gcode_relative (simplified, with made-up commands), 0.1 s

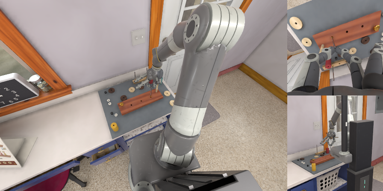R 536 -66 981, 2 11 -99, 17 98 11, 0, tips 0 -12 176, 30 121 161, 0 9 179, -30 125 157. Base. Head -15 56. Camera 9 138 1662, 55 -14 -82, -25 -97 0

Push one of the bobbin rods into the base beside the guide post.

G91 G1 X0.0 Y0.0 Z-3.0 A0.0 B0.0 C0.0 S0.1
M100 (thumb) 0.0 9.3 -4.9
M100 (index) 0.0 -3.0 2.0
M100 (middle) 0.0 -15.1 -8.7
M100 (ring) 0.0 -3.0 3.0
